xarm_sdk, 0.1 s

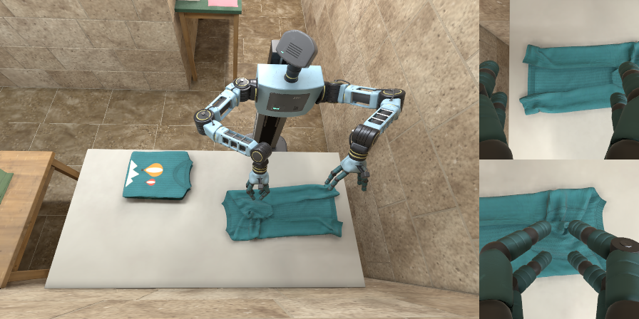R 591 -160 268, 53 0 -85, 0 -100 0, 16, tips 18 -15 131, 19 17 132, -19 17 131, -19 -16 131. L 582 177 401, 52 0 -85, 0 -100 0, 112, tips 18 66 131, 19 -66 131, -19 -66 131, -19 66 131. Base. Camera 845 -268 1226, -40 3 -91, -1 100 3
right.set_servo_cartesian([590.7, -160.4, 268.0, -179.8, -32.2, 0.0])
right.set_gripper_position(118)
right.move_thumb(18.5, -15.1, 131.3)
right.move_index(18.6, 16.6, 131.7)
right.move_middle(-18.6, 17.0, 131.4)
right.move_ring(-18.6, -16.1, 131.5)
left.set_servo_cartesian([581.5, 177.4, 401.2, 180.0, -31.7, 0.0])
left.set_gripper_position(850)
left.move_thumb(18.3, 66.1, 131.1)
left.move_index(18.6, -66.5, 130.9)
left.move_middle(-18.6, -66.3, 131.0)
left.move_ring(-18.6, 65.9, 131.2)
base.move(0.0, 0.0, 0.0)

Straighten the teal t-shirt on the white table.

right.set_servo_cartesian([591.9, -160.4, 238.3, -179.8, -32.2, 0.1])
right.set_gripper_position(0)
right.move_thumb(18.5, -4.1, 126.3)
right.move_index(18.6, 0.6, 124.7)
right.move_middle(-18.6, 0.0, 124.4)
right.move_ring(-18.6, -0.1, 124.5)
left.set_servo_cartesian([581.5, 177.4, 401.1, 180.0, -31.7, 0.0])
left.move_thumb(18.3, 65.6, 131.0)
left.move_middle(-18.6, -66.4, 130.9)
left.move_ring(-18.6, 65.6, 130.8)
